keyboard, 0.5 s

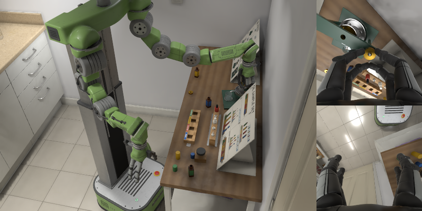R -138 1178 928, 0 100 0, 54 0 84, 126, tips 18 -74 147, 18 74 147, -18 74 147, -18 -74 147. L 430 1178 1486, 1 100 0, 43 0 -90, 20, tips 20 18 146, 18 -17 145, -18 -5 141, -18 5 141. Base. Camera 1350, -4 66 75, 100 6 0

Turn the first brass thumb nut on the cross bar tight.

L> a1 w3 e13 x18
